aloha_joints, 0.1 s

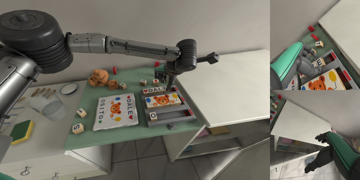R joints 75 129 -22 119 124 -78 10, 353 -409 312, 0 0 -100, 100 0 0, 96, tips 15 -12 123, 21 106 124, 4 106 125, -13 107 122, -28 104 102. L joints 122 15 -106 94 67 -85 102, 585 -10 56, 1 2 -100, -94 -35 -2, 23, tips 15 -20 124, 15 -73 125, 7 -44 68, -10 -41 59, -22 -40 53. Torso joints 128. Base. Head 15 28. Camera 213 23 375, 68 22 -70, 24 -97 -7
[2.138, 0.258, -1.851, 1.644, 1.167, -1.475, 1.779, 0.24, 0.015, -0.020, 0.124, 0.015, -0.073, 0.125, 0.007, -0.044, 0.068, -0.010, -0.041, 0.059, -0.022, -0.040, 0.053, 1.309, 2.245, -0.378, 2.070, 2.162, -1.353, 0.177, 1.00, 0.015, -0.012, 0.123, 0.021, 0.106, 0.124, 0.004, 0.106, 0.125, -0.013, 0.107, 0.122, -0.028, 0.104, 0.102, 0.128, 0.000, 0.000, 0.000, 0.255, 0.492]

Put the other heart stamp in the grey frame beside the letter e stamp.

[2.167, 0.349, -1.852, 1.698, 1.159, -1.337, 1.575, 0.24, 0.015, -0.020, 0.124, 0.015, -0.073, 0.125, 0.007, -0.044, 0.074, -0.010, -0.040, 0.064, -0.021, -0.039, 0.059, 1.305, 2.243, -0.375, 2.070, 2.161, -1.353, 0.179, 1.00, 0.015, -0.012, 0.123, 0.021, 0.106, 0.124, 0.004, 0.106, 0.125, -0.013, 0.107, 0.122, -0.028, 0.104, 0.102, 0.128, 0.000, 0.000, 0.000, 0.254, 0.492]
